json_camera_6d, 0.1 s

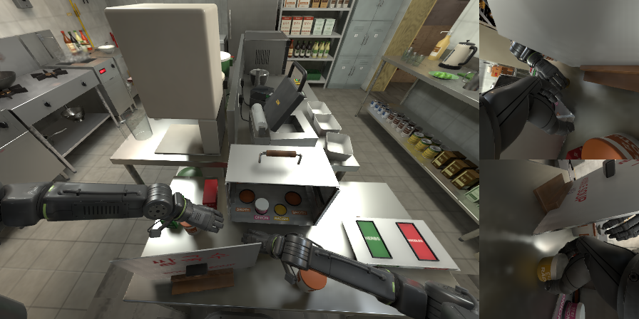R 58 296 619, 3 27 96, -100 -4 5, 43, tips 13 10 104, 18 65 105, 3 66 105, -11 64 102, -23 62 92. L -102 213 566, 9 41 91, -94 -27 21, 50, tips 12 -8 105, 18 -70 106, 3 -70 106, -11 -70 102, -23 -72 92. Base. Camera 672, 0 -72 -70
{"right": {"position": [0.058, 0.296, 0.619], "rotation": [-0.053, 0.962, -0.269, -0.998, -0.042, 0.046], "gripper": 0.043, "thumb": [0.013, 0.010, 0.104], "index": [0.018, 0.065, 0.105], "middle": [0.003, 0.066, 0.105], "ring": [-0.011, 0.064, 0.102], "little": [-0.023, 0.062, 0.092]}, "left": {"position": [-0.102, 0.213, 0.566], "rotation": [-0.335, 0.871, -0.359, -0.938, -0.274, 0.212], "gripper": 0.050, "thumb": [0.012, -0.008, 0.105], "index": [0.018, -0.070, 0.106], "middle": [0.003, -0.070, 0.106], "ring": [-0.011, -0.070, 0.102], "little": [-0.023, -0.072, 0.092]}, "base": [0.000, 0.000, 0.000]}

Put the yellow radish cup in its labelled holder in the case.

{"right": {"position": [0.058, 0.296, 0.618], "rotation": [-0.053, 0.962, -0.269, -0.998, -0.042, 0.046], "gripper": 0.028, "thumb": [0.013, 0.023, 0.103], "index": [0.017, 0.057, 0.104], "middle": [0.003, 0.061, 0.105], "ring": [-0.010, 0.062, 0.102], "little": [-0.023, 0.062, 0.092]}, "left": {"position": [-0.102, 0.213, 0.566], "rotation": [-0.335, 0.871, -0.358, -0.938, -0.274, 0.212], "gripper": 0.050, "thumb": [0.012, -0.008, 0.105], "index": [0.018, -0.070, 0.106], "middle": [0.003, -0.070, 0.106], "ring": [-0.011, -0.071, 0.102], "little": [-0.023, -0.072, 0.092]}, "base": [0.000, 0.000, 0.000]}
